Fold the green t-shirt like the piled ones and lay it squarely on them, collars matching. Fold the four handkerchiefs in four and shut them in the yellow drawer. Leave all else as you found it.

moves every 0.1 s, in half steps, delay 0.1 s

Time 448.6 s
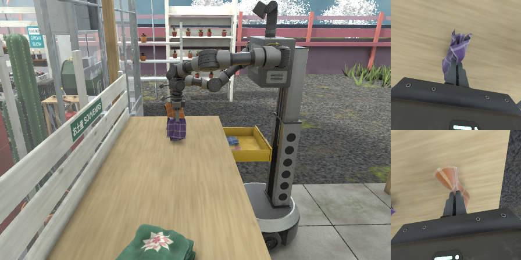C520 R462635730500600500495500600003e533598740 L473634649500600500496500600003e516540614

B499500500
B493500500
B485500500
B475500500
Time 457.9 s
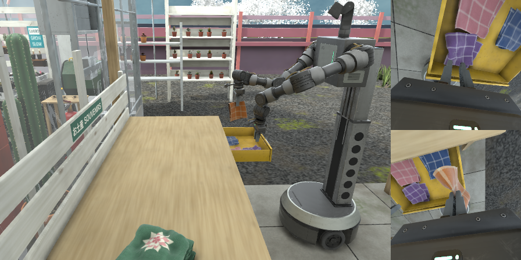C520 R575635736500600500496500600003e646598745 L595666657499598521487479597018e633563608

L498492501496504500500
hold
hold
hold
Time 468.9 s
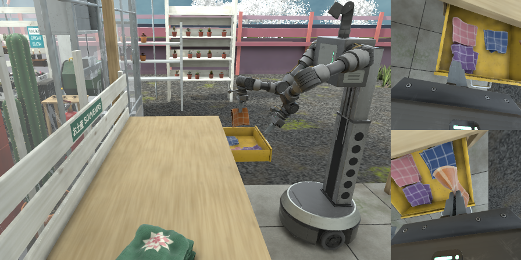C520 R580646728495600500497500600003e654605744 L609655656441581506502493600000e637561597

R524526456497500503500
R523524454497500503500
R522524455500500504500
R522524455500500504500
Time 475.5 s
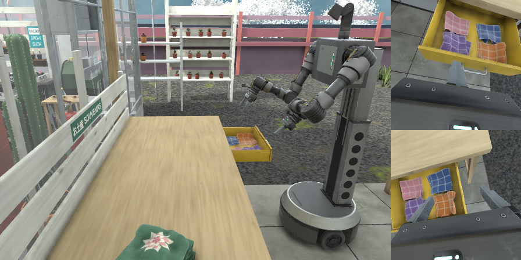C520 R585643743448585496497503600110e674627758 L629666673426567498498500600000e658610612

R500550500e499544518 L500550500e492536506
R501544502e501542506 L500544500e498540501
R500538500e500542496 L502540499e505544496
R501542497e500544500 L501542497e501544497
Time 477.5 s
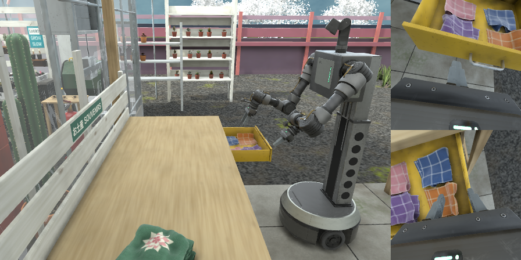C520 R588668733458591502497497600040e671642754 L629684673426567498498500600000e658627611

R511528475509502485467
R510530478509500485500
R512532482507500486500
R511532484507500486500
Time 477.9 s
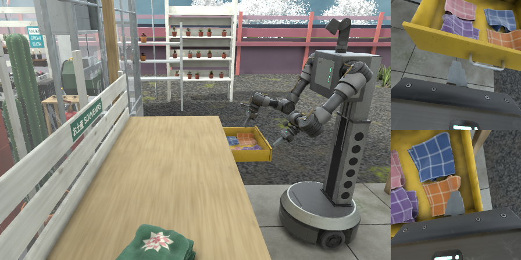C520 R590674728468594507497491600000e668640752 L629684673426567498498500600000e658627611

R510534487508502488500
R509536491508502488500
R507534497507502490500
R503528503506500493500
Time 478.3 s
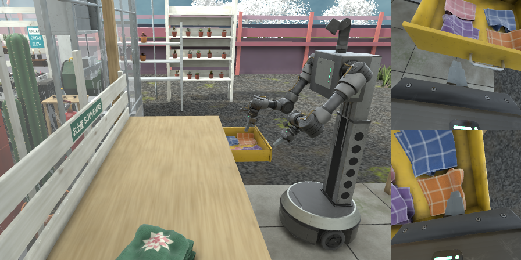C520 R592681726476596513497486599000e665638753 L629684673426567498498500600000e658627611

R503526507
R502524510499500498500
R502526514
R500528520496500500500
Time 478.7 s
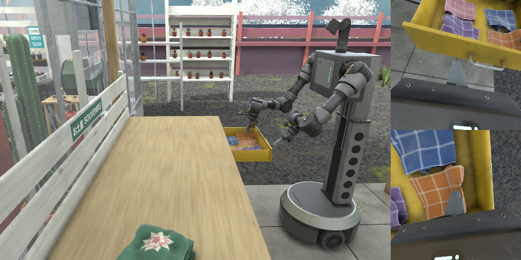C520 R593686728479597515497484599000e664638757 L629684673426567498498500600000e658627611

R500530520492500501500
R500528520489500500500
R501524513491500500500
R499520507491500500500
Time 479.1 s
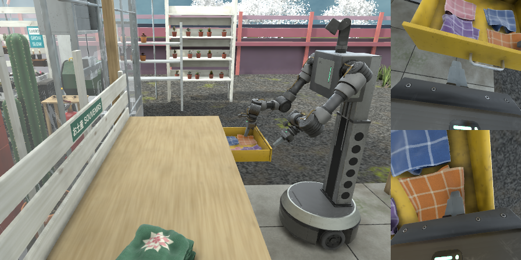C520 R593692732479597510497490599000e665639763 L629684673426567498498500600000e658627611

R499514503
hold
hold
hold
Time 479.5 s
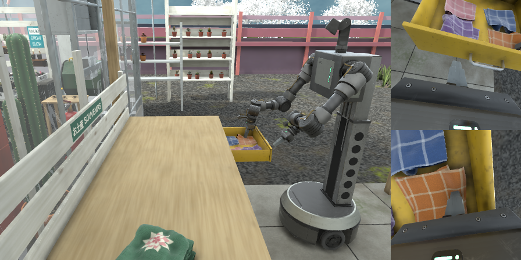C520 R592694732479598507497493600000e665639764 L629684673426567498498500600000e658627611

R503486501
R502472504498498501500
R499456503496498502500
R497444503495500504500
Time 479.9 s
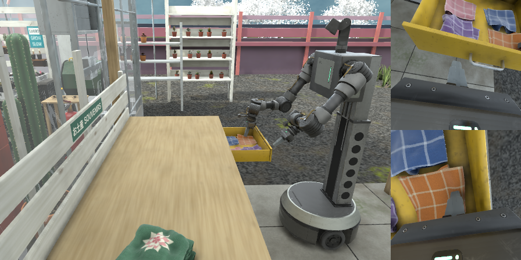C520 R592689733478597505496494600000e667640761 L629684673426567498498500600000e658627611

R495440504494500507500
R493440510495500509525
R489440516495500513500e519508463
R487442519495500518540e521510478
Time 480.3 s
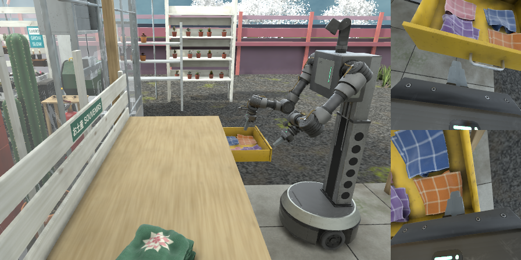C520 R591677734472596501497498600007e670641751 L629684673426567498498500600000e658627611

R485444524494500520540e517508488
R481444526495500522540e512504492
R480444529495500522540e512508503
R482448528495502522540e513510510
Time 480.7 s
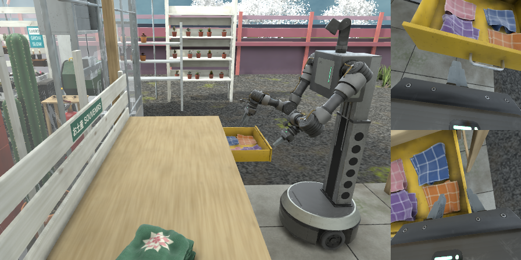C520 R587665740458591497497502600065e673642749 L629684673426567498498500600000e658627611

R486458522496502521540
R490472517498500516531
R495486509500500509500
hold
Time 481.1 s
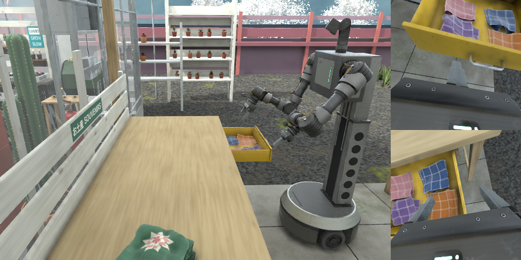C520 R585659743448585495497504600110e675644752 L629684673426567498498500600000e658627611

hold
hold
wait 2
L500488500499498498500e514508483
L500472500500498496500e534520467
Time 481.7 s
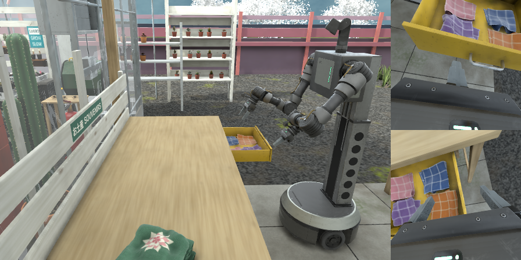C520 R585659743447585495497504600110e675644752 L629684673426567498498500600000e659628610

L498456496500500491500e565540460
L494444496501500487500e596560470
L485444491501500482500
L477452484499500478500
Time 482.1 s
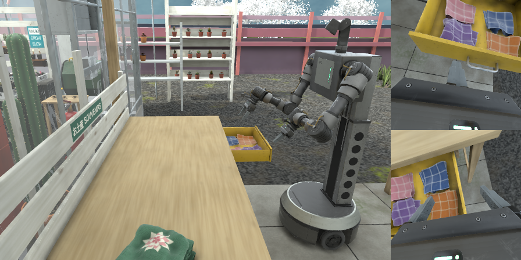C520 R585659743447585495497504600110e675644752 L628675673432573498497500600000e678640605

L464468479501500478500
L453482477501500478500
L443490480500500480500
L441494480500500480500
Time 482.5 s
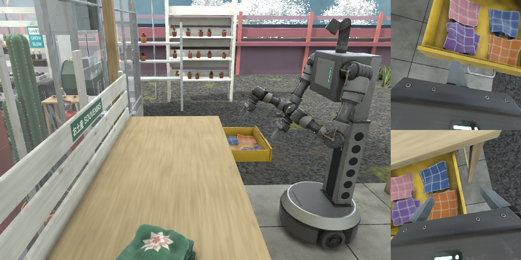C520 R585659743447585495497504600110e675644752 L620669668445584498497500600000e698651624

L440498483500500480500
L441502487501500478500
L443512490501500478500
L446524491499500478500
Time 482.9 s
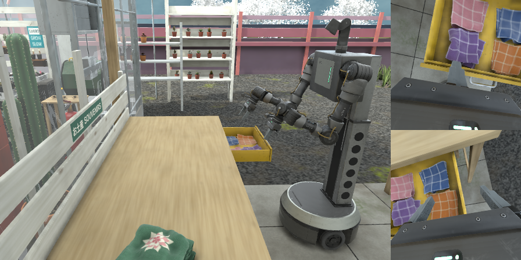C520 R585659743447585495497504600110e675644752 L608670664459591499497500600000e692649642

L448534492500500480500
L455540492500500480500
L466546493502500479500
L480546496501500482500
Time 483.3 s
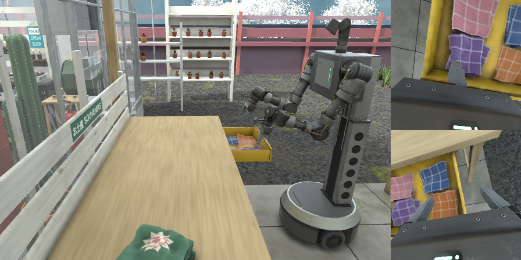C520 R585659743447585495497504600110e675644752 L598678662474596499497500600000e680644643

L490542498501500487500
R500500500 L497536497499500492500
L498532496
L500530496
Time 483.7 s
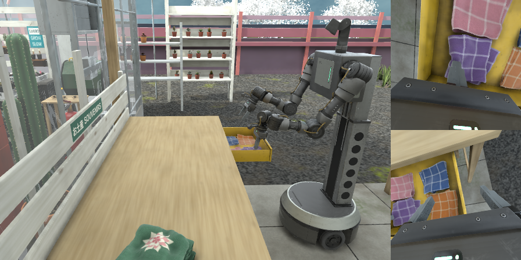C520 R585659743447585495497504600110e675644752 L596686661482598499497501600000e676643640

L500528496
L501526493
L499522494
L499518494
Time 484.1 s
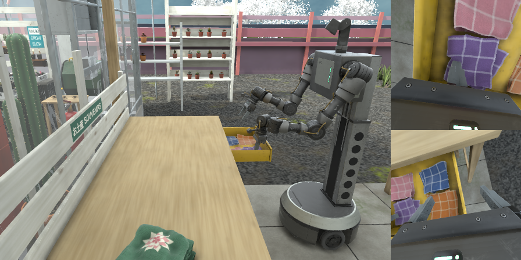C520 R585659743447585495497504600110e675644752 L596692660482598499497501600000e676643637

L500512496
hold
hold
hold
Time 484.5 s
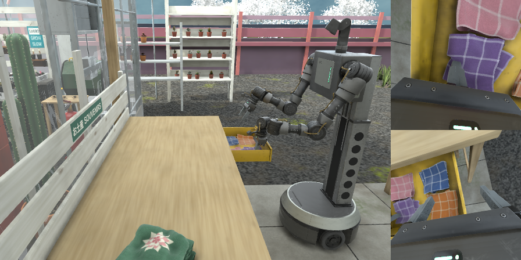C520 R585659743447585495497504600110e675644752 L596694659482598499497501600000e676643636

L499488503502500499500
L499474503
L500456504501500502500
L503444503500500504500
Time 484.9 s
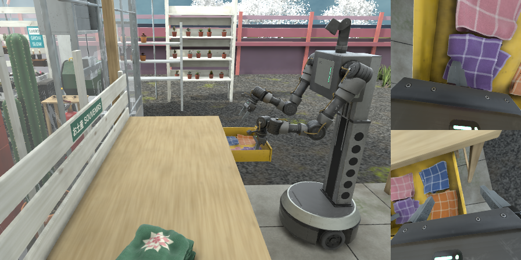C520 R585659743447585495497504600110e675644752 L596691660482598500497500600000e677643639

L504438505501500506500
L507438506501500506500
L514444507499498512500
L522452510499498518500
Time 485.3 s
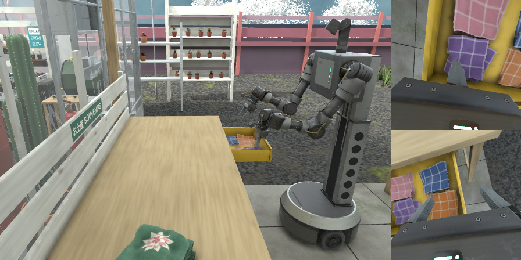C520 R585659743447585495497504600110e675644752 L597678661477597500497499600000e680644646

L534460511498500521500
L542466512498500521500
L548474514498500521500
L550482515501500522500
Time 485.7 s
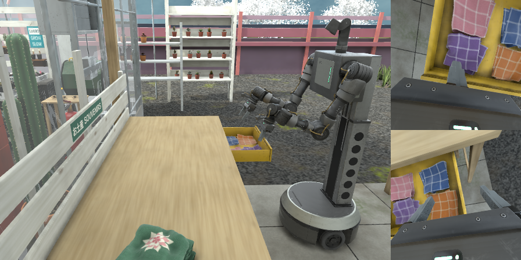C520 R585659743447585495497504600110e675644752 L605670663463593499496500600000e690649644

L551490517501500522500
L552496518499500522500
L552504518499500522500
L551510521499502522500
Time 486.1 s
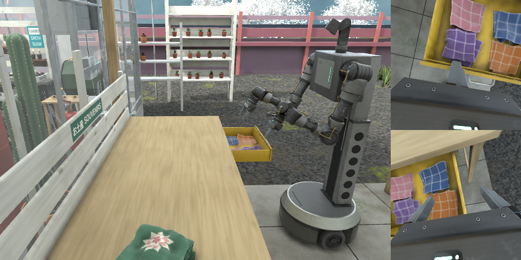C520 R585659743447585495497504600110e675644752 L615668667449586498496500600000e698651628

L547514523502502523500
L540522521502500523500
L528536518501500522500
L513546514500500520500
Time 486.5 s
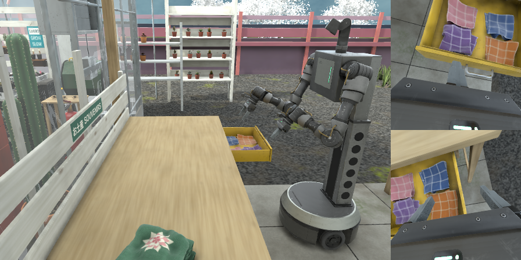C520 R585659743447585495497504600110e675644752 L625671672434575498496499600000e678640605

L504554509499500518500
L497556503498500516500
L496548500499500512500
L495536498499498507500
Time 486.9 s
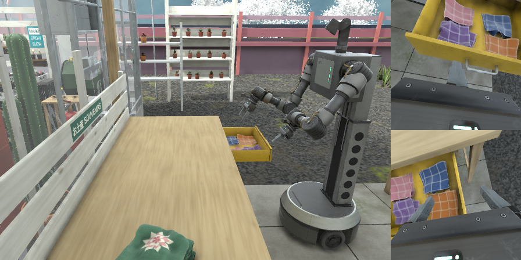C520 R585659743447585495497504600110e675644752 L626682674425566498497499600000e655624611

L497520499499498503500
hold
hold
hold
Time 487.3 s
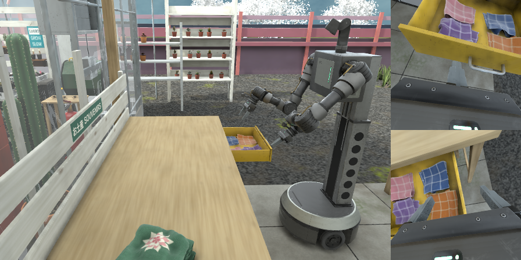C520 R585659743447585495497504600110e675644752 L626685673423564497496500600000e652622614

R499502487500500500460
R496502471500500500460
R492506453500500500460
R489508441500498500460
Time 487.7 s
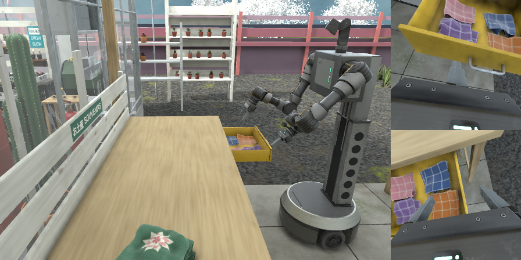C520 R585659739447585495497504600093e673644755 L626685674424564497496500600000e653622614

R489512437499498498460
R490514434499500498460
R492514433499500498460
R493516435500500500460
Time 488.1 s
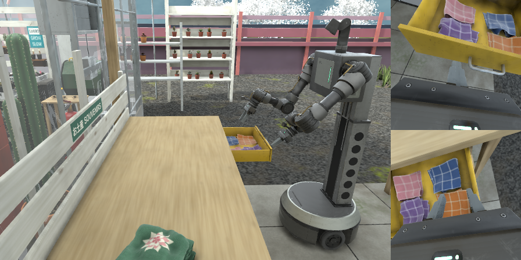C520 R582662726448585496497503600036e668641761 L626685673424564497496500600000e653622614

R493516435500500500471
R494516437
R493516435501498497500
R493518435
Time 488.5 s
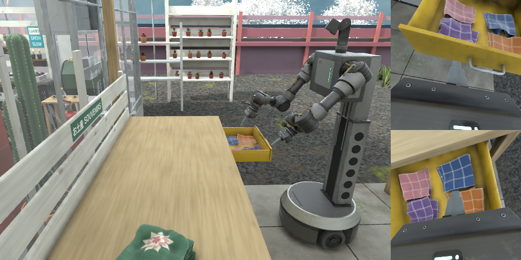C520 R581665713449586496497503600000e660636762 L626685674424564497496500600000e653622614

R493518435501500497500
R494520437501500497500
R496520436
R495524439502500499500
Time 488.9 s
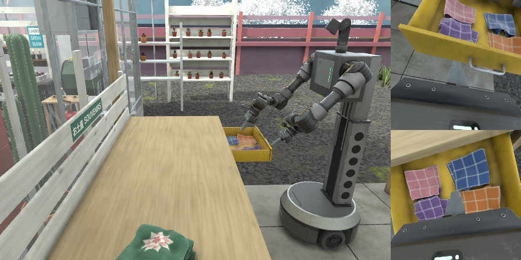C520 R580670699450587497497502600000e654630756 L626685673424564497496500600000e653622614

R495528439502500499500
R494532442501498497500
R493536446501496497500
R495542450501494497500
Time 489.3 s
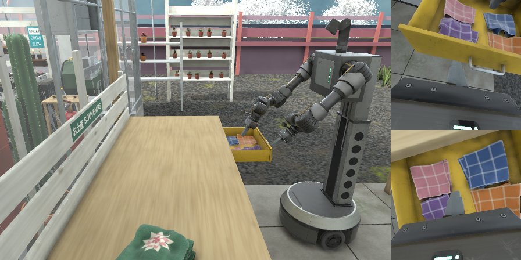C520 R578676687452588498496500600000e649624748 L626685673424564497496500600000e653622614

R497548453499492498500
R495550460499492498500
R497544473500494500500
R498534486500494500500
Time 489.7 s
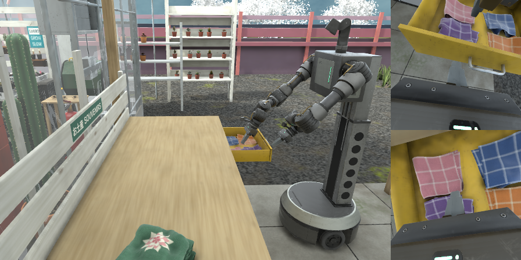C520 R577686678453588496491500600000e648620739 L626685673424564497496500600000e653622614

R500520496
hold
hold
R500510500
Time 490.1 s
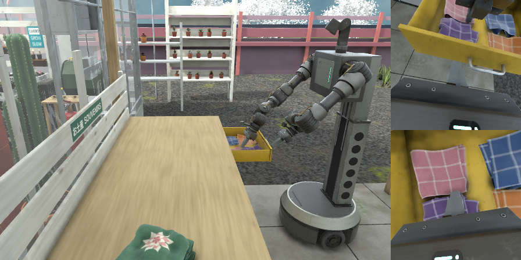C520 R577689677453588495489500599000e648619738 L626685673424564497496500600000e653622614

R496520500499502498500
R496522500
R497518499
R500510500
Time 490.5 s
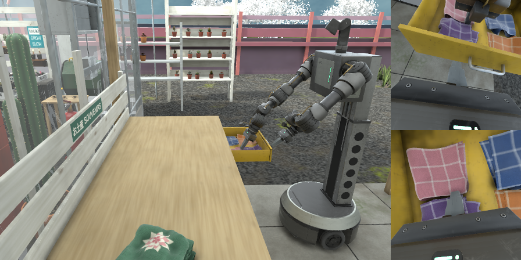C520 R576693677454589495490500600000e648618735 L626685673424564497496500600000e653622614

hold
hold
hold
R498500501501500502500
R498502501
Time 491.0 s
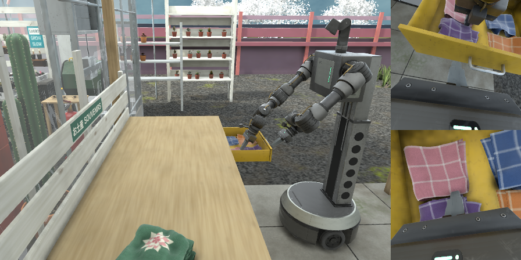C520 R576694677453588495490500600000e648618735 L626685673424564497496500600000e653622614

hold
R500504500
hold
R500504500
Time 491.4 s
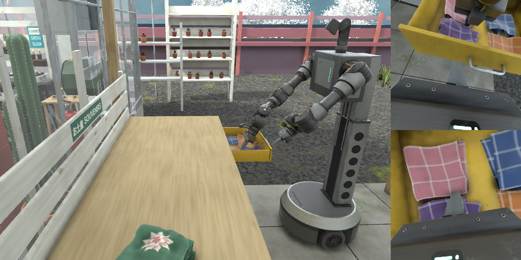C520 R576694677453588495490500600000e648618734 L626685673424564497496500600000e653622614

hold
R500504500
R502504504500502500500
R502504505500504500500
R502504510500504500500
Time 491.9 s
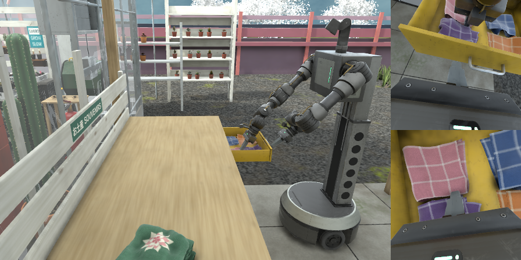C520 R576694677453588496491500600000e648619734 L626685673424564497496500600000e653622614

R504504514500506500500
R505504515500508500500
R504504514500508500500
R504504514500508500500
